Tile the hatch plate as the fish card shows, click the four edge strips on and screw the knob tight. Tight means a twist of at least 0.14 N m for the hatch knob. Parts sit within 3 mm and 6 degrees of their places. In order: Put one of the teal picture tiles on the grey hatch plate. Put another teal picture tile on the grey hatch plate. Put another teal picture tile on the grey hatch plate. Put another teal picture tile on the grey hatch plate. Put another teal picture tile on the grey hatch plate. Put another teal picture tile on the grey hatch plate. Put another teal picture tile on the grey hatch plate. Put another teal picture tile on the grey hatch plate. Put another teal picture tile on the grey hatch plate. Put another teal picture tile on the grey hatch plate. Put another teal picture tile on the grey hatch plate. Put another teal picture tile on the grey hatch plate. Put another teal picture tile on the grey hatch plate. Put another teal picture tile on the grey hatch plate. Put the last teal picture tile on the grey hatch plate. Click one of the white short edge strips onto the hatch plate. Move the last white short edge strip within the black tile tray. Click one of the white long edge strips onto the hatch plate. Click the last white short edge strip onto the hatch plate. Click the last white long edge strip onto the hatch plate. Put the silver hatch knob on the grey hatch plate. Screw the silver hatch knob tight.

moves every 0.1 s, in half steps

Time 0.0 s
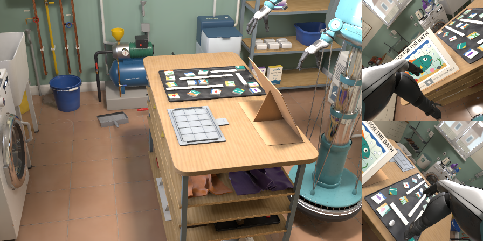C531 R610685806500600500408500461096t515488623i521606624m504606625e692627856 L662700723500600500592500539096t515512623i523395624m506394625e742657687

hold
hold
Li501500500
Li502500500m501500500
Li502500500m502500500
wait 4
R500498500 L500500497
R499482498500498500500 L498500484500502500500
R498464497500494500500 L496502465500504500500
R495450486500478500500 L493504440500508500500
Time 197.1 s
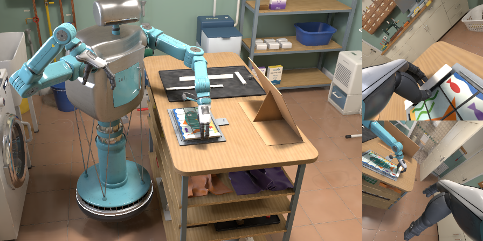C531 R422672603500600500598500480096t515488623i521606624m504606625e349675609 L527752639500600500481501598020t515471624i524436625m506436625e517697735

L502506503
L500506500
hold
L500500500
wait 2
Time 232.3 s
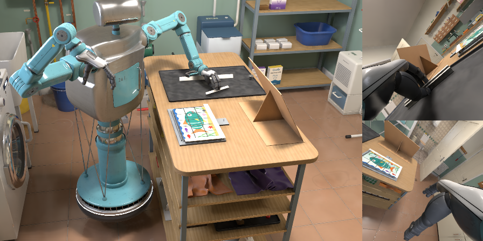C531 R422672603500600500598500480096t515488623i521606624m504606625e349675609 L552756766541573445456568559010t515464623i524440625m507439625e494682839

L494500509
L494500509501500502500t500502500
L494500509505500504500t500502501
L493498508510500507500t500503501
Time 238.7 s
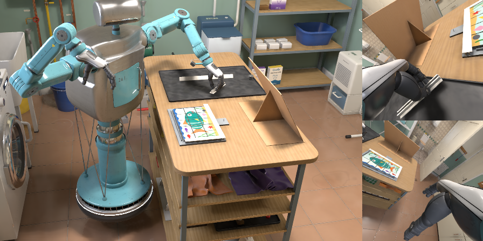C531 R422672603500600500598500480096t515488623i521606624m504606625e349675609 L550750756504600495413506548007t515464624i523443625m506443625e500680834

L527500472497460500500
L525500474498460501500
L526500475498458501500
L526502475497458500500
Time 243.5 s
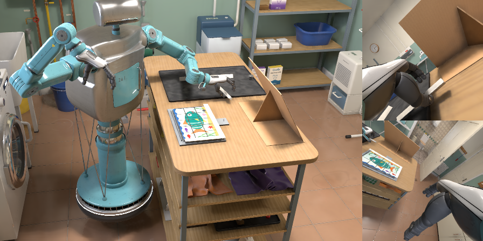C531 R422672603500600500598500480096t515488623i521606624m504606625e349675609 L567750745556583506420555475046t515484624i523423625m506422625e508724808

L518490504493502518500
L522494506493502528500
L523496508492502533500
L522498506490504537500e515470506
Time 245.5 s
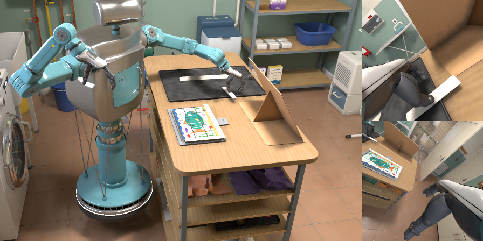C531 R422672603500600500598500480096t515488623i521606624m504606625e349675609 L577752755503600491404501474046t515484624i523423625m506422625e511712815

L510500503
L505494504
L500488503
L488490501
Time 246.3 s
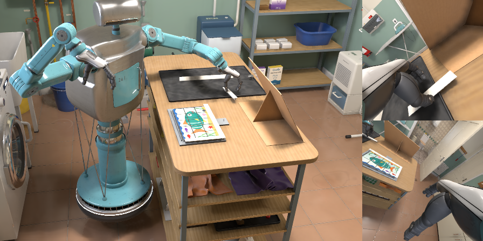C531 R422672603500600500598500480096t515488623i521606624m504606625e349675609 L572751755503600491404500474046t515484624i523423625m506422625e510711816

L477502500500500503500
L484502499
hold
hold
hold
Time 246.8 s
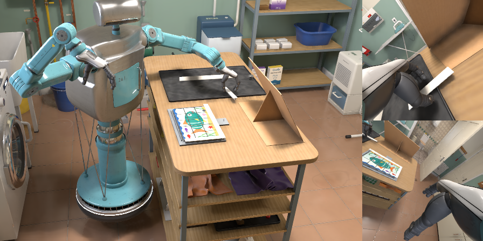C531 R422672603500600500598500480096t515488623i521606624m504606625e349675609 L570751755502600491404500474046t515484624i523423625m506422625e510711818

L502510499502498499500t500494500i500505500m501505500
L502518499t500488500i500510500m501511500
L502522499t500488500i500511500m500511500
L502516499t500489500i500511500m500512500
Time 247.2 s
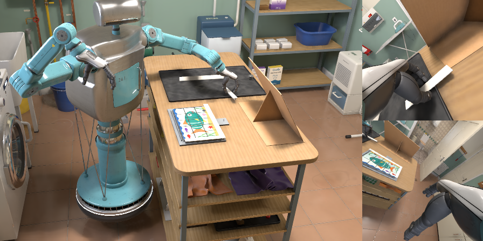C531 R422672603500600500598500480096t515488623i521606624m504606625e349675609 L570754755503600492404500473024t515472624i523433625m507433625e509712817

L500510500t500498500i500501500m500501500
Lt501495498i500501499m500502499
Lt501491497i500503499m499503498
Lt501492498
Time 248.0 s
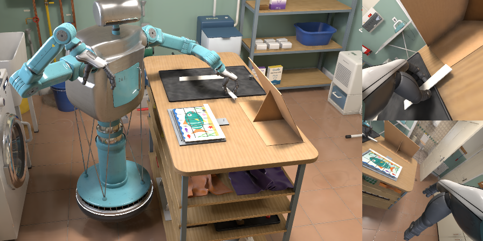C531 R422672603500600500598500480096t515488623i521606624m504606625e349675609 L570755755503600492404500473020t515470624i523435625m506435625e509713817

L500496500
L500490500503500500500
L500482500506500501500
L500476497508500501500
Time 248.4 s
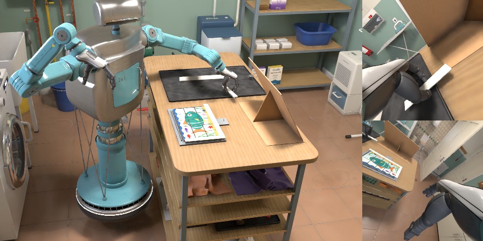C531 R422672603500600500598500480096t515488623i521606624m504606625e349675609 L570752755502600495404501473020t515470624i523435625m506435625e510712816

L500472497511500504500
L497474490511506504500
L490480477507518502500
L480488463501532502500
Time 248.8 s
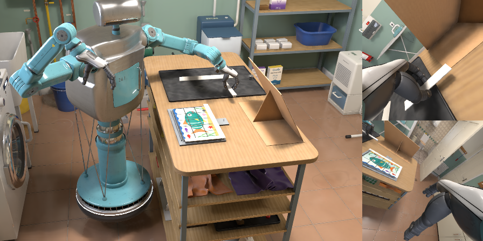C531 R422672603500600500598500480096t515488623i521606624m504606625e349675609 L569748752500600500402500481020t515470624i523435625m506435625e512712813

L469492448500544500500e501492504
L460494443500550500500
L453496440500552500500
L447498440498554501500
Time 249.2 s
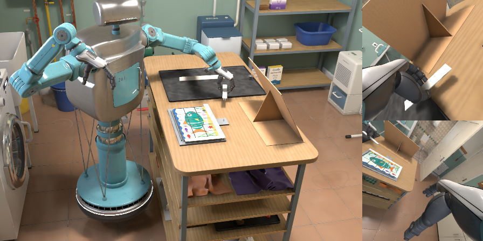C531 R422672603500600500598500480096t515488623i521606624m504606625e349675609 L560747740500600501401500517020t515470624i523435625m506435625e513711813

L443498440498554501500
L438500444498554501500
L435500446498556501500t500492498
L430502450500556500500
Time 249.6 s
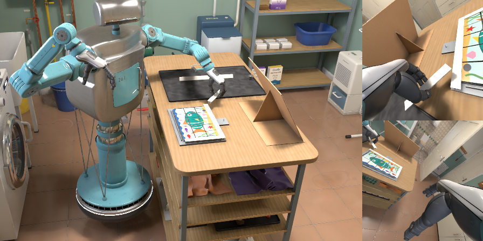C531 R422672603500600500598500480096t515488623i521606624m504606625e349675609 L547746729500600500416500554020t515470624i523435625m506435625e512712813

L427502453500554500500
L424504455498554501500
L422504459498554501500
L418506464498554501500
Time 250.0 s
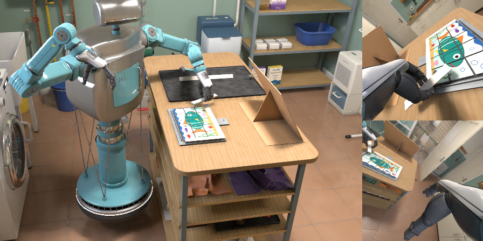C531 R422672603500600500598500480096t515488623i521606624m504606625e349675609 L530747720501600500443500582020t515470624i523435625m506435625e512713811

L416508468501554502500
L421510475501550502500
L433512481498542501500
L450512487498530501500
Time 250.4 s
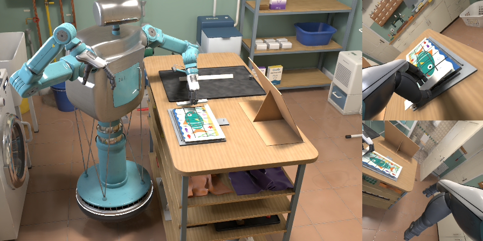C531 R422672603500600500598500480096t515488623i521606624m504606625e349675609 L515749715500600500473500596020t515470624i523435625m506435625e513716809

L468514494500520500500
L483510498500512500500
L493506500
hold
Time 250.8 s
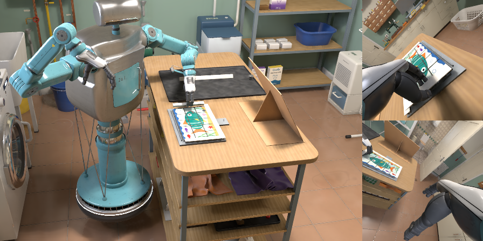C531 R422672603500600500598500480096t515488623i521606624m504606625e349675609 L512751714500600500481500598020t515470624i523435625m506435625e512717809

hold
hold
L500504500499500498500
L498508501496502498500
L497508502
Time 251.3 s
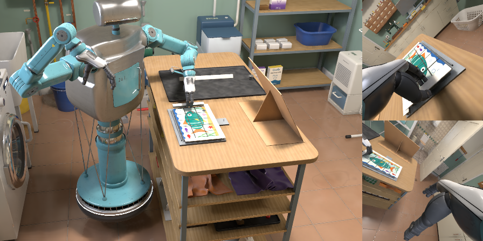C531 R422672603500600500598500480096t515488623i521606624m504606625e349675609 L512752714501600498481502598020t515470624i523435625m506435625e512717810

L498506501
L500504500
hold
hold
hold
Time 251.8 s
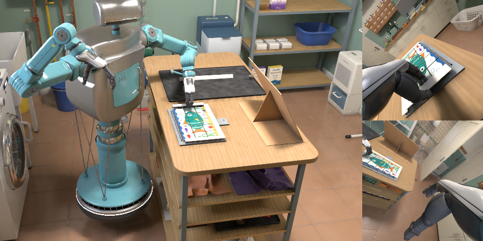C531 R422672603500600500598500480096t515488623i521606624m504606625e349675609 L511753714501600498481502598020t515470624i523435625m506435625e511717810

L500506500500500497500
L500512500t499492498i500504499m500505498
hold
hold
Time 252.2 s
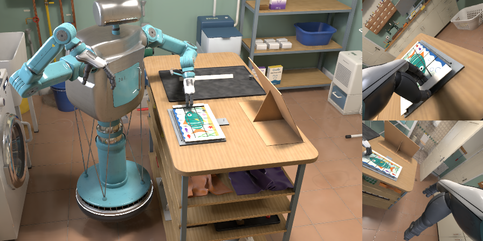C531 R422672603500600500598500480096t515488623i521606624m504606625e349675609 L511754714502600498481502598020t514470624i524435625m506436625e511718811

hold
L500502503t500496499i500502500m500502499
Lt501500500i499500500m499500500
L500504500t500501500i500499500m500499500
Lt500502500i500498500m500498500
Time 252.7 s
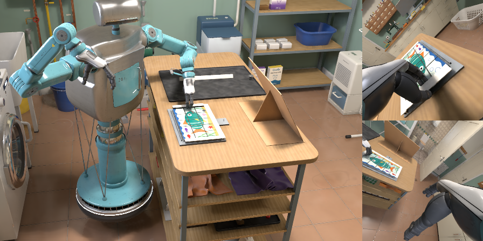C531 R421672603500600500598500480096t515488623i521606624m504606625e349675609 L511754714502600498481502598022t515472624i523435625m506434625e511717811

Lt500502500i500497500m500498500
Lm500498500
Lt500501500i500496500m500498500
hold
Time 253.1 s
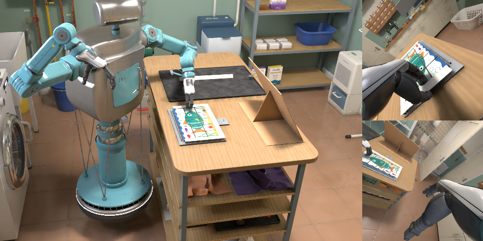C531 R421672603500600500598500480096t515488623i521606624m504606625e349675609 L511755714502600498481502598026t514474624i523433624m506433625e511718811

Li501496501
L500504500m500498500
L500502500
L500498500i500496501m500499500
L500492500m500501500
L500486500
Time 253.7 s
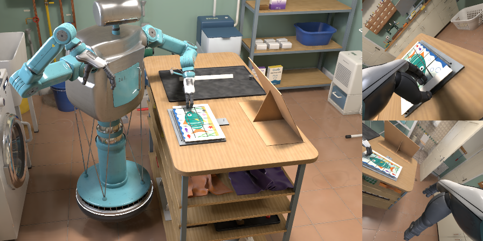C531 R422672603500600500598500480096t515488623i521606624m504606625e349675609 L511754714502600498481502598028t514474624i524429625m506431625e511717811

L500486500t500501500i500501500m500500501
Li500502500
Lm500499500
hold
Lt501501501
Lt501498500i500503500m500503500
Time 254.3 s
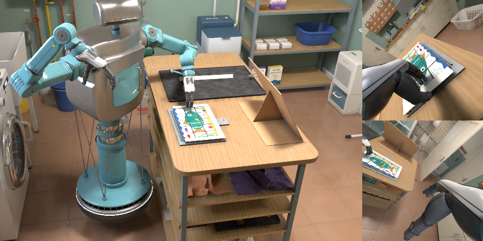C531 R422672603500600500598500480096t515488623i521606624m504606625e349675609 L511752715502600498481502598029t514475624i524431625m506431625e511717810

L502498499501500502500t501492500i500508500m500509500e506492498
L505498496502500503500t500489500i500512500m500512500
L503500498502500503500t500497499i500501499m500501499
Lt500493498i500503499m500502499
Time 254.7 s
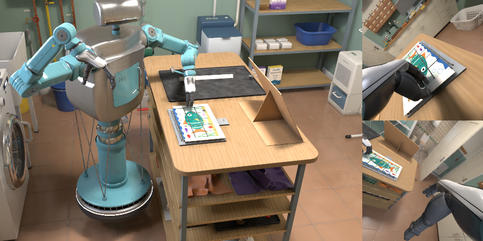C531 R422672603500600500598500480096t515488623i521606624m504606625e349675609 L512752714501600500481501598011t515467624i524440625m506440625e512716810

L500502500t500497500i500503500m500503500
Lt500499501i500503501m500503501
L500504500t500499501i500503500m500503500
L500504500t500498499
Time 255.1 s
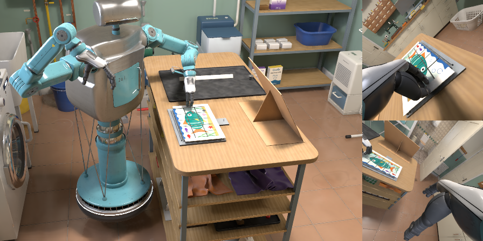C531 R422672603500600500598500480096t515488623i521606624m504606625e349675609 L512752714501600500481500598007t515464624i524442626m506442625e512716809

L500504500t500499500m500501500
L500504500t500498500i500502500m500501500
L500506500t500495499i499503499m500502499
L500508500t500501500i500499500m500500501
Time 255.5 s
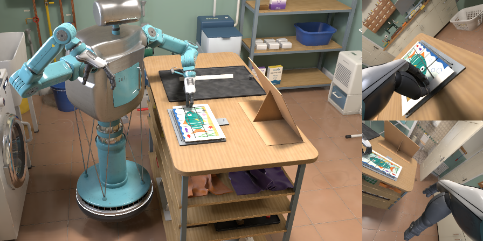C531 R421672603500600500598500480096t515488623i521606624m504606625e349675609 L512753714501600500481501598003t515462624i524445625m506444625e512716810

L500508500m500500501
L500508500t500502501
Lt500502501m500499500
Lt500502501i501498501m500498500
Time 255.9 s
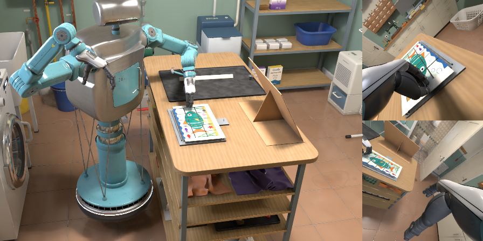C531 R421672603500600500598500480096t515488623i521606624m504606625e349675609 L512753714501600499481501598003t515462624i523444625m506445625e512716810

hold
Lt500503501
L501512502
L501516502
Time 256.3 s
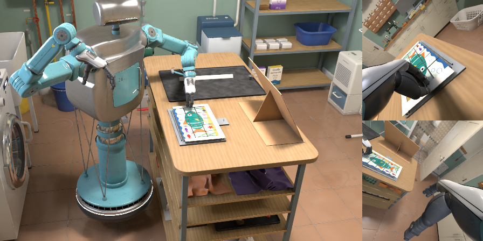C531 R421672603500600500598500480096t515488623i521606624m504606625e349675609 L512753714501600499482501598003t516462624i524445625m506443625e512716810

L500522503501500502500t499503501i501497501
L500526503
L501528502i501496502
L500532500i500495502
Lt499503501
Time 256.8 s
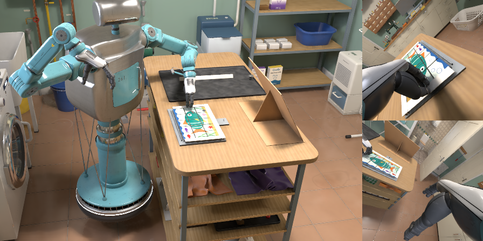C531 R421672603500600500598500480096t515488623i521606624m504606625e349675609 L512753714501600499482501598004t515463624i523446625m506443625e512717810

L500534503
L502536503i501493502
Li502493502
Li502492502
hold
Li502491502
L501534502t500506501i502488502m500497501
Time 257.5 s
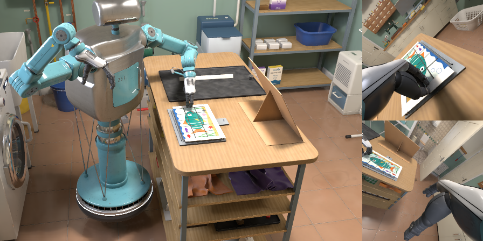C531 R421672603500600500598500480096t515488623i521606624m504606625e349675609 L512753714501600499482501598004t515463624i523445625m506443625e512717809

L501526502t500513500i502481501m500491500
L501518502t500521500i501474500m500483500
L500506503t500529500i499484499m500475500
L498494504t500531500i499495499m500486500
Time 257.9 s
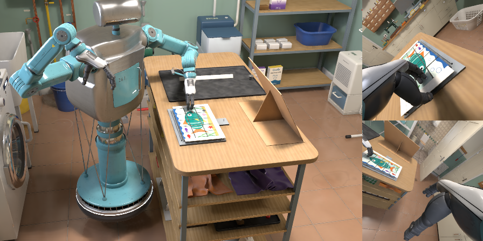C531 R422672603500600500598500480096t515488623i521606624m504606625e349675609 L512754714500600500482500598047t515484624i524421625m506422625e512717809

L500478503t500513500m500496500
L502472503t500497500i500502500
L510474523t500492501
L517480550t500493501
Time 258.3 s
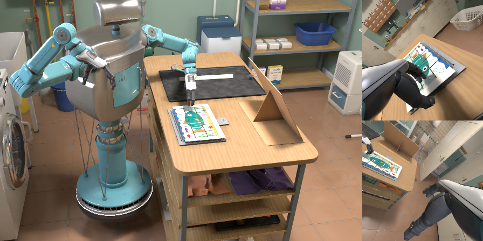C531 R422672603500600500598500480096t515488623i521606624m504606625e349675609 L513749717500600500482500598049t515486624i524422625m506422625e513714811

L524486582498502501500
L532492606
L535494619
L535496624
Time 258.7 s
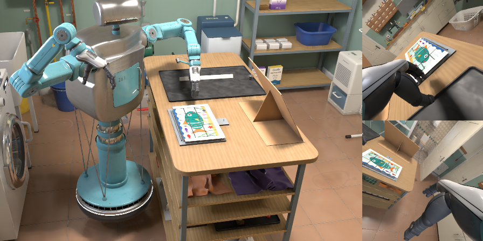C531 R422672603500600500598500481096t515488623i521606624m504606625e349675609 L519747739500600499483501598046t515484625i524423625m506422625e504690831

L538498624e434344542
L541498624e435382524
L541498624502500499500e434428525
L539500626
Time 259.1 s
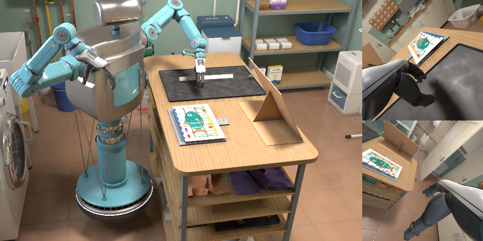C531 R422672603500600500598500480096t515488623i521606624m504606625e349675609 L527747762500600499482501598046t515484625i524423625m506422625e490664838

L537504625
L537506625
L537506622
L535508619
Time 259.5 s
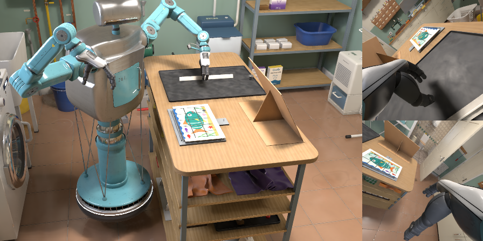C531 R421672603500600500598500481096t515488623i521606624m504606625e349675609 L536747791500600499482501598046t515484625i524423625m506422625e480664843

L531512604
L525514584
L518514557
L512514536
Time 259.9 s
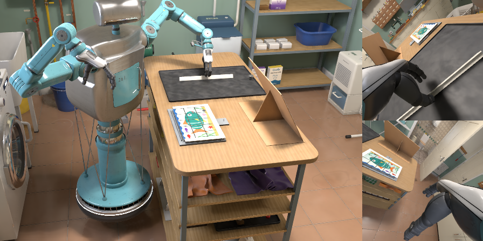C531 R422672603500600500598500480096t515488623i521606624m504606625e349675609 L540750807500600499483501598046t515484625i524423625m506422625e479668844

L505510516
hold
hold
hold
L500504513
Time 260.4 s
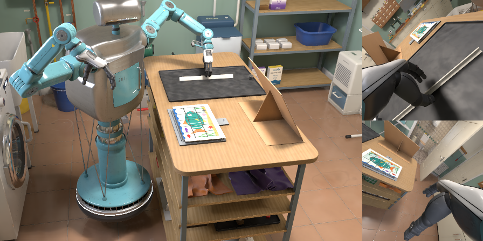C531 R421672603500600500598500480096t515488623i521606624m504606625e349675609 L541751808500600500483500598046t515484625i524423625m506422625e479669844

L499508526501502502500
L500508527
L500508520
L496506515
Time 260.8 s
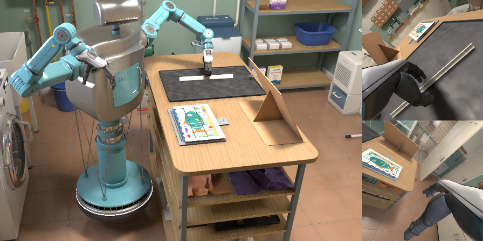C531 R422672603500600500598500480096t515488623i521606624m504606625e349675609 L540753813499600500484500599046t515484625i524423625m506422625e479669844

L498504514
L498502514
L497502512
L497504512
